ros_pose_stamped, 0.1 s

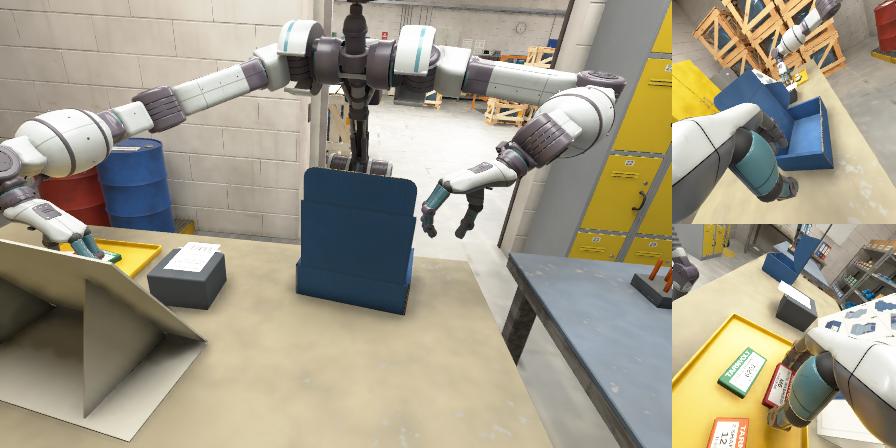R 832 -428 24, 1 0 -100, -1 100 0, 78, tips 21 10 154, 30 107 155, 6 109 154. L 583 347 164, 9 -16 -98, -46 87 -18, 56, tips 21 -20 153, 30 -96 155, 6 -96 155. Base. Camera 1319 291 498, -87 -23 -44, -28 96 6
right_pose: {position: {x: 0.8321, y: -0.4278, z: 0.0241}, orientation: {x: -0.007, y: 1.000, z: 0.001, w: 0.003}}
right_gripper: {position: 0.0776}
right_thumb: {thumb_x: 0.0215, thumb_y: 0.0102, thumb_z: 0.1537}
right_index: {index_x: 0.0297, index_y: 0.1074, index_z: 0.1550}
right_middle: {middle_x: 0.0059, middle_y: 0.1092, middle_z: 0.1542}
left_pose: {position: {x: 0.5835, y: 0.3472, z: 0.1640}, orientation: {x: -0.238, y: 0.967, z: -0.089, w: 0.026}}
left_gripper: {position: 0.0559}
left_thumb: {thumb_x: 0.0214, thumb_y: -0.0199, thumb_z: 0.1532}
left_index: {index_x: 0.0298, index_y: -0.0963, index_z: 0.1546}
left_middle: {middle_x: 0.0059, middle_y: -0.0962, middle_z: 0.1545}
base: {forward: 0.0000, left: 0.0000, turn_left: 0.000}

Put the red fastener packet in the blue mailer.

right_pose: {position: {x: 0.8319, y: -0.4276, z: 0.0223}, orientation: {x: -0.007, y: 1.000, z: 0.004, w: 0.003}}
right_gripper: {position: 0.0615}
right_thumb: {thumb_x: 0.0215, thumb_y: 0.0204, thumb_z: 0.1537}
right_index: {index_x: 0.0298, index_y: 0.0995, index_z: 0.1550}
right_middle: {middle_x: 0.0059, middle_y: 0.1048, middle_z: 0.1542}
left_pose: {position: {x: 0.5840, y: 0.3470, z: 0.1639}, orientation: {x: -0.238, y: 0.967, z: -0.088, w: 0.025}}
left_thumb: {thumb_x: 0.0214, thumb_y: -0.0196, thumb_z: 0.1525}
left_index: {index_x: 0.0298, index_y: -0.0969, index_z: 0.1548}
left_middle: {middle_x: 0.0058, middle_y: -0.0961, middle_z: 0.1546}
base: {forward: -0.0001, left: 0.0002, turn_left: 0.000}
